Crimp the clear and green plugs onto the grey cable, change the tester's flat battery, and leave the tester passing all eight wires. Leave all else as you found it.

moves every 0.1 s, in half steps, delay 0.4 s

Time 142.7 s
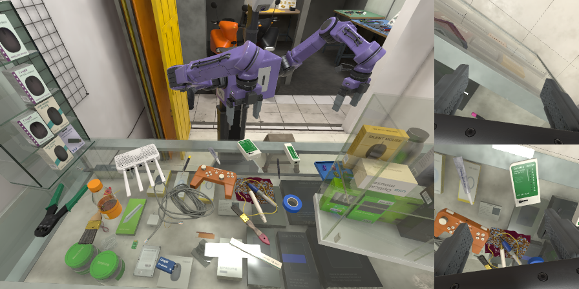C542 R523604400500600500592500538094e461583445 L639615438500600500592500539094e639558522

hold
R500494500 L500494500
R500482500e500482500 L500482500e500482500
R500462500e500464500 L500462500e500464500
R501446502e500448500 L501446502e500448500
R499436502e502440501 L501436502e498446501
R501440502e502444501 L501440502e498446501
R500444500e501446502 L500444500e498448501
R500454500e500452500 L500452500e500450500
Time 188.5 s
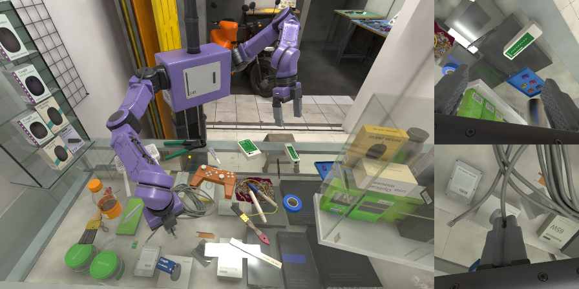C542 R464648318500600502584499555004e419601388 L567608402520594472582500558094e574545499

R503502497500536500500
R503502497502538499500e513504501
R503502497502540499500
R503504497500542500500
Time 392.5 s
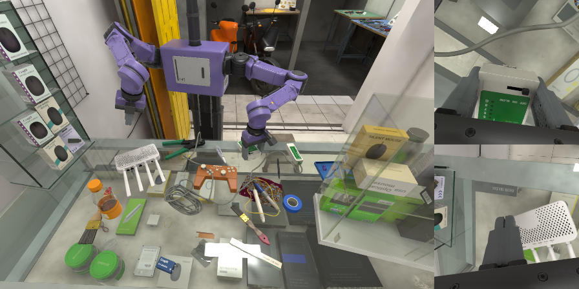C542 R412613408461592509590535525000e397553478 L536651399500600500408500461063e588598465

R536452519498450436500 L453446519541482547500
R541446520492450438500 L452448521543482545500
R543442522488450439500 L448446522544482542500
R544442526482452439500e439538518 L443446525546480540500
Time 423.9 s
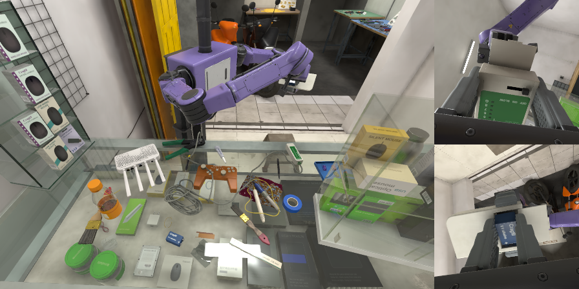C542 R576587443531564571408499540025e483581384 L576586446463452420480588457063e593606573

R502502506522500490500
R501502504519500493500
hold
hold
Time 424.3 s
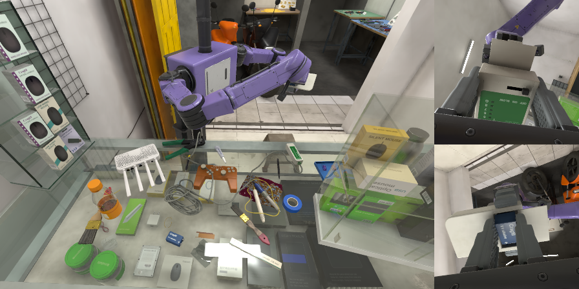C542 R577587443533555577408499540025e481585383 L576586446463453420480588458063e593606574

R501498504
hold
hold
R501498504503500497513
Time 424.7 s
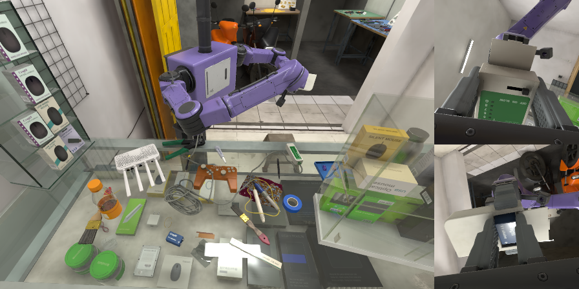C542 R577588443535546582408499540025e480590381 L576586446463453419480589458063e592606574

hold
hold
hold
hold
hold
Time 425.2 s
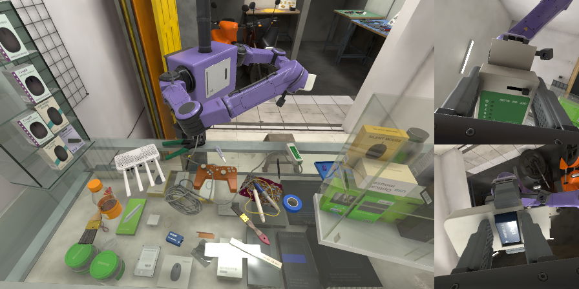C542 R577588444535545582408499540038e480590381 L576586446463453420480588457063e593606574

hold
hold
hold
R499500502
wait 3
R496492491497500503500
R491484480495500503500
R490480476504502499500
R491484480516500492500
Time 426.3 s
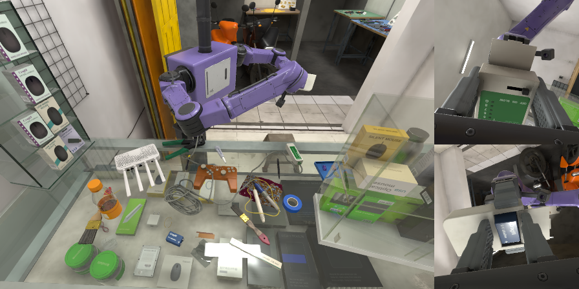C542 R577588444536544582408500540039e480590381 L576586446463453420480588457063e593606573

R494490487518500491500
hold
R499498498
hold
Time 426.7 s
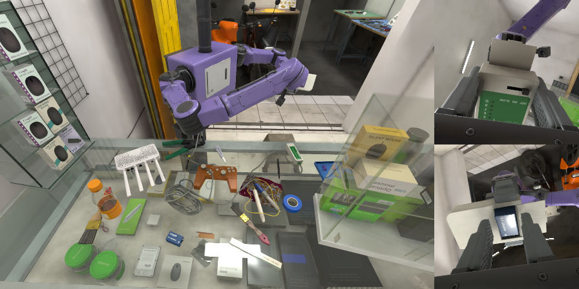C542 R575585441536544582409499540038e479589381 L576586446463453420480588457063e593606573

R499500502500500500462
hold
hold
hold
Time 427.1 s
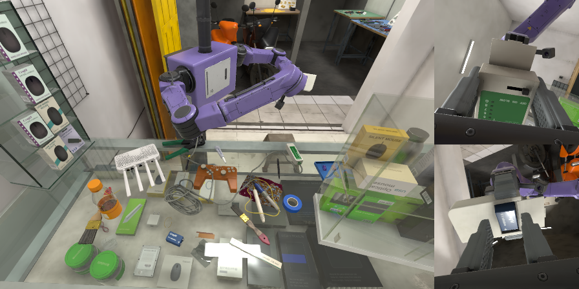C542 R575584440537538585408499540038e477592380 L576586445463453420480588457063e593606573

hold
hold
hold
hold
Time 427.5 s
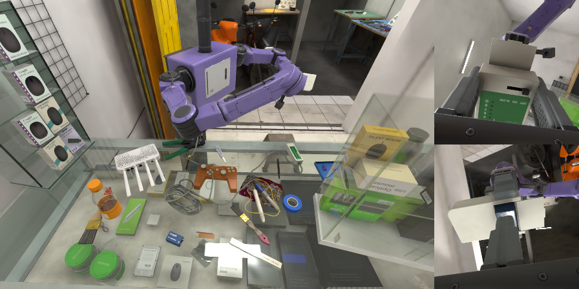C542 R575584440537538585408499540000e477592380 L576586445463453420480588457063e593606573

R503506512e509510502
R508514523 Le499508502
R512518530
R512518530
R511516532
R511516534
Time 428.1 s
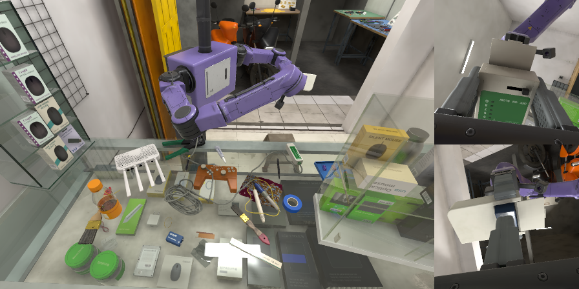C542 R575585441537538585408499540000e477592380 L576586445463453420480588457063e593606573

hold
R505506517
hold
R502502514
